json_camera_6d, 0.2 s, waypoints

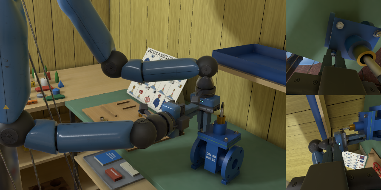R 153 45 1006, 69 -25 68, -2 93 37, 7. L 219 113 1181, 2 93 36, 74 23 -63, 12. Base. Camera 1497, 2 -93 -37
{"right": {"position": [0.153, 0.045, 1.006], "rotation": [0.723, 0.264, -0.638, -0.018, 0.931, 0.365], "gripper": 0.007}, "left": {"position": [0.219, 0.113, 1.181], "rotation": [0.669, -0.282, 0.688, 0.743, 0.227, -0.630], "gripper": 0.012}, "base": [0.000, 0.000, 0.000]}

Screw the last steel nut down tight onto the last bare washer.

{"right": {"position": [0.152, 0.044, 1.007], "rotation": [0.723, 0.264, -0.639, -0.017, 0.931, 0.365], "gripper": 0.009}, "left": {"position": [0.218, 0.113, 1.181], "rotation": [0.943, -0.140, 0.303, 0.333, 0.333, -0.882], "gripper": 0.009}, "base": [0.000, 0.000, 0.000]}
